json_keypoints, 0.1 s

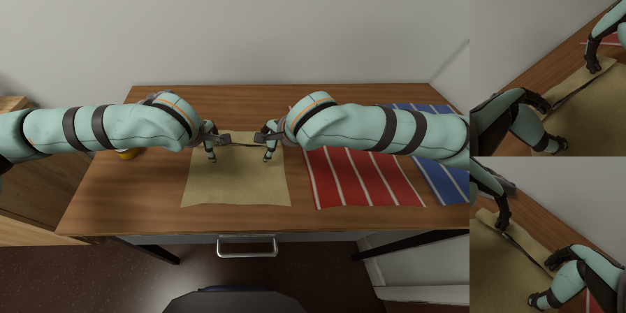R 510 -78 151, -6 21 -98, 100 0 -6, 52, tips 12 7 104, 18 72 105, 4 72 105. L 510 52 150, -5 -20 -98, -100 0 5, 53, tips 12 -6 105, 18 -72 105, 4 -72 105. Base. Head 0 39. Camera 211 0 525, 59 0 -81, 0 -100 0
{"right": {"points": [516.5, -103.7, 268.0, 473.7, -78.5, 152.9, 546.0, -78.4, 148.8], "thumb": [12.1, 6.8, 104.3], "index": [18.1, 71.9, 105.4], "middle": [3.5, 71.7, 105.0]}, "left": {"points": [515.7, 76.0, 267.4, 473.7, 51.5, 151.8, 546.6, 51.6, 148.3], "thumb": [12.0, -6.4, 104.5], "index": [17.8, -72.0, 105.2], "middle": [3.6, -72.2, 105.2]}, "base": [0.0, 0.0, 0.000], "head": [-0.002, 0.680]}

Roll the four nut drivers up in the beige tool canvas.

{"right": {"points": [508.7, -103.9, 264.4, 465.7, -78.6, 149.4, 538.1, -78.6, 145.2], "thumb": [12.2, 6.9, 104.3], "index": [18.1, 72.1, 105.4], "middle": [3.4, 72.2, 105.2]}, "left": {"points": [507.9, 75.9, 263.8, 465.6, 51.4, 148.2, 538.8, 51.6, 144.7], "thumb": [12.2, -6.1, 104.5], "index": [17.8, -72.2, 105.2], "middle": [3.5, -72.1, 105.2]}, "base": [-0.1, 0.0, 0.000]}
